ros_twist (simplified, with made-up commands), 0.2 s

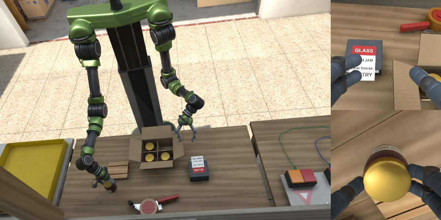R 655 -288 922, 0 0 -100, -52 -85 0, 49, tips 0 -33 145, 12 33 146, -12 34 146. L 540 230 1032, 71 -16 -69, -22 -98 0, 59, tips 0 38 145, 12 -38 146, -12 -38 146. Base. Camera 1327 104 2273, -65 3 -76, 18 98 -12

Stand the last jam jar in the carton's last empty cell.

right_twist: {linear: {x: -0.054, y: 0.102, z: 0.194}, angular: {x: -0.04, y: 0.00, z: 0.25}}
right_gripper: {position: 0.035}
right_thumb: {thumb_x: 0.000, thumb_y: 0.000, thumb_z: 0.000}
right_index: {index_x: 0.000, index_y: 0.000, index_z: 0.000}
right_middle: {middle_x: 0.000, middle_y: 0.000, middle_z: 0.000}
left_twist: {linear: {x: 0.000, y: 0.000, z: 0.000}, angular: {x: 0.00, y: 0.00, z: 0.00}}
left_gripper: {position: 0.059}
left_thumb: {thumb_x: 0.000, thumb_y: 0.000, thumb_z: 0.000}
left_index: {index_x: 0.000, index_y: 0.000, index_z: 0.000}
left_middle: {middle_x: 0.000, middle_y: 0.000, middle_z: 0.000}
cmd_vel: {linear: {x: 0.000, y: 0.000}, angular: {z: 0.00}}
